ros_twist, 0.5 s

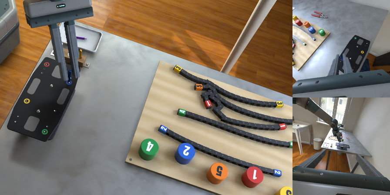R 596 -64 243, 65 70 -30, 75 -65 12, 128. L 903 297 87, 57 6 -82, 10 -100 -1, 15. Camera 1411 152 839, -45 32 -83, 31 93 19

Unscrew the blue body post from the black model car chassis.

right_twist: {linear: {x: 0.000, y: 0.001, z: 0.000}, angular: {x: 0.00, y: 0.00, z: 0.00}}
right_gripper: {position: 0.128}
left_twist: {linear: {x: -0.001, y: 0.000, z: -0.002}, angular: {x: 0.01, y: -0.01, z: -0.73}}
left_gripper: {position: 0.015}
